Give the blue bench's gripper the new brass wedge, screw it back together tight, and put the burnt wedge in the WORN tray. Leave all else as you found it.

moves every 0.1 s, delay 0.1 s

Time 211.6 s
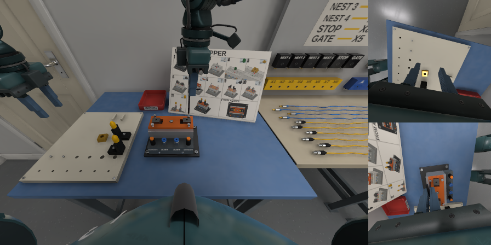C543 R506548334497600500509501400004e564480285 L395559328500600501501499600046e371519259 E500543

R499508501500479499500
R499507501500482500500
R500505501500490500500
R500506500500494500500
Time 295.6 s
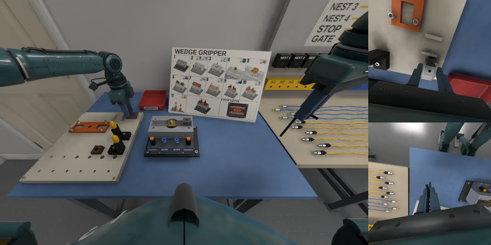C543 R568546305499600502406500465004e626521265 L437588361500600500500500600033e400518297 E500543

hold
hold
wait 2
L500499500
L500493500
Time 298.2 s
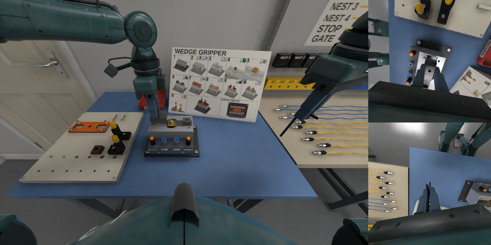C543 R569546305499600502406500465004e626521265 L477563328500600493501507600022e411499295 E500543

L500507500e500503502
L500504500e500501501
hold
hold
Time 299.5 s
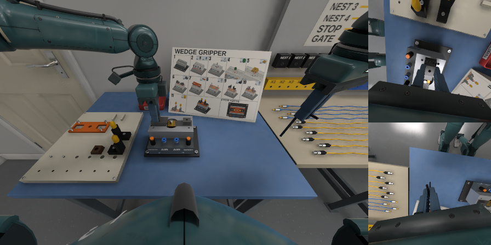C543 R568546305499600502406500465004e626521266 L476568329500600495501505600022e411500295 E500543

L500502499504500499500
hold
hold
hold
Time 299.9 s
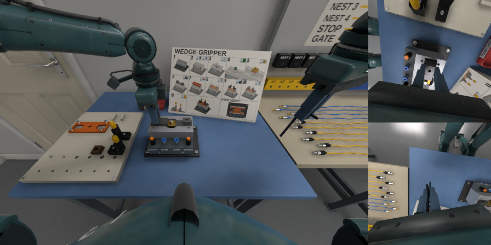C543 R569546305499600502406500465004e626521265 L476569329501600500501500600022e410500295 E500543

L500502500
L500506500
L499507500
L499506500
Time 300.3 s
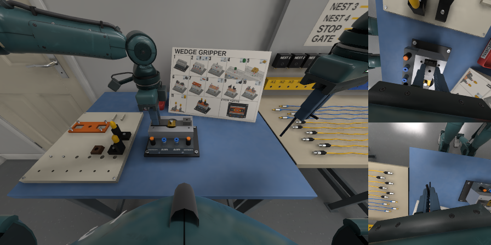C543 R568546305499600502406500465004e626521265 L476571329501600500501500600022e410501295 E500543

hold
hold
L500502500500500501510
hold
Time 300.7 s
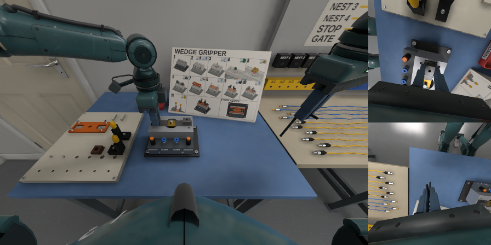C543 R568546305499600502407500465004e626521266 L476572329501600500501500600022e410501296 E500543

hold
L500500500
L500498499
L500490500
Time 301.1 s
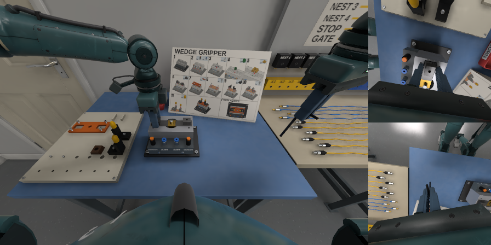C543 R568546305499600502406500465004e626521265 L476572329500600500501500600032e410501296 E500543

L499482500500500500540e499491494
L492480501e494491491
L481483503e486496489
L464490507e475503485
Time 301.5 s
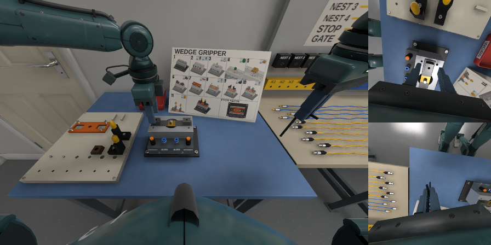C543 R568546305499600502406500465004e626521265 L472565329500600500501500600052e407499292 E500543

L449495510e466509481
L442500511e464513480
L440504511e466514479
L440507511e469516479
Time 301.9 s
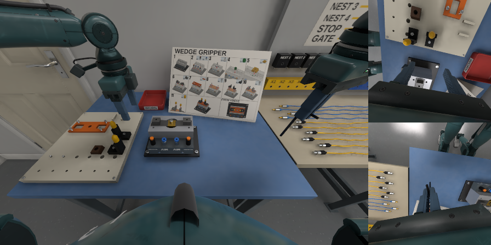C543 R568546305499600502407500465004e626521265 L448564334501600500501500600072e392504284 E500543

L440509511e473517480
L440511511e477517482
L441514511e480516483
L442518511e484516486
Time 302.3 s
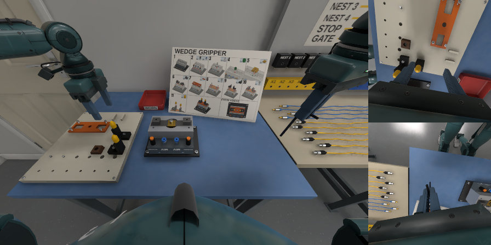C543 R568546305499600502406500465004e626521265 L422569339501600500501500600072e382511275 E500543

L445522511
L453526509e488523493
L464529507
L479527504
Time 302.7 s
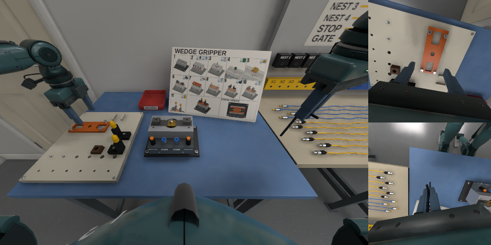C543 R568546305499600502407500465004e626521266 L402580343501600499501501600072e376520272 E500543

L492520502
L498510501
L500503500
hold
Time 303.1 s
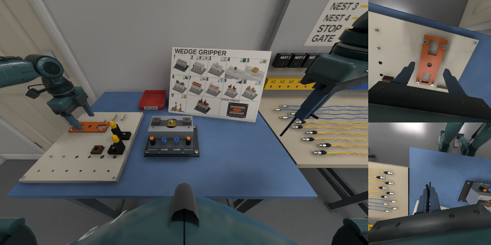C543 R568546305499600502406500465004e626521266 L400585343500600500501500600072e376522272 E500543

hold
L501509500
L501517500
L500518500500500501500
L500513500
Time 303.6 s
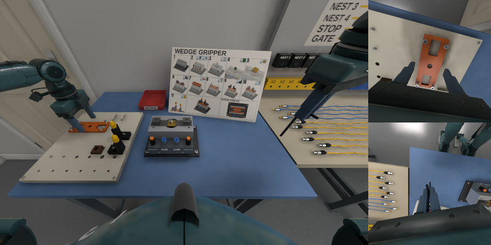C543 R568546305499600502406500465004e626521265 L400590343500600500501500600072e376524273 E500543

L500507500
hold
hold
L500500500500500500460
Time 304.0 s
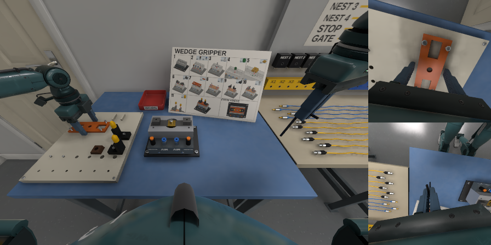C543 R568546305499600502406500465004e626521265 L400593343499600500501500600072e376524273 E500543

L500500500500500500460
L500500500500500500460
L500500500500500500460
L500499500500500500490
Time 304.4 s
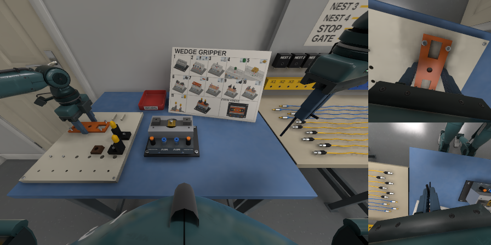C543 R568546305499600502406500465004e626521266 L400593343499600500501500600059e376524273 E500543

L500493500500500500490
L501487500500500500490
L501489500
L500495500
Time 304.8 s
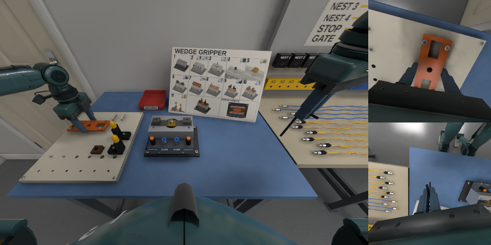C543 R568546305499600502406500465004e626521265 L400589343499600500501500600059e376523273 E500543

hold
hold
L500499500
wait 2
L502489500
